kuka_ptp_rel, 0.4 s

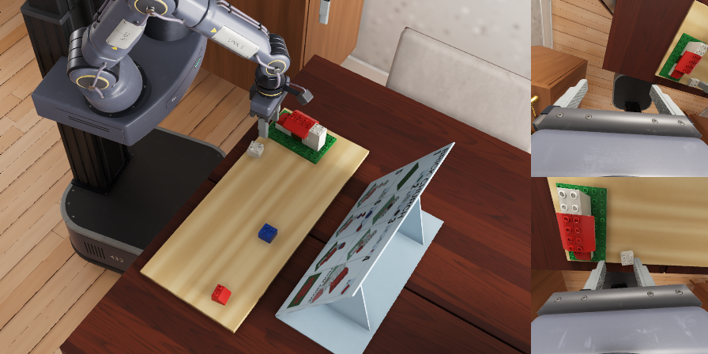R joints -20 36 -4 106 -23 46 39, 438 -102 109, 0 0 -100, -8 -100 0, 48. L joints -10 23 -1 90 -21 72 16, 477 204 247, 0 0 -100, 0 -100 0, 110. Torso joints 468. Base. Camera 797 -1137 1391, -20 56 -81, 93 36 3

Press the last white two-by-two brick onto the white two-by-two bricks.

R: PTP_REL {A1 1.50, A2 3.15, A3 -1.95, A4 5.89, A5 -2.90, A6 -9.29, A7 -0.11}
